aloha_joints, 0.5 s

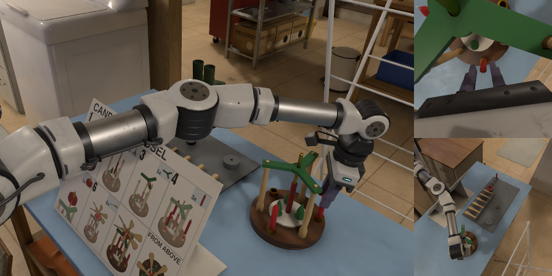R joints 2 93 103 41 80 93 -167, 868 -228 98, -9 14 -99, 82 57 0, 30. Torso joints 676. Base. Camera 199 -473 685, 60 57 -56, 71 -70 5
[0.035, 1.615, 1.806, 0.711, 1.404, 1.616, -2.910, 0.27, 0.676, 0.000, 0.000, 0.000]

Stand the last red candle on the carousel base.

[0.024, 1.669, 1.788, 0.727, 1.384, 1.665, -2.912, 0.27, 0.676, 0.000, 0.000, 0.000]
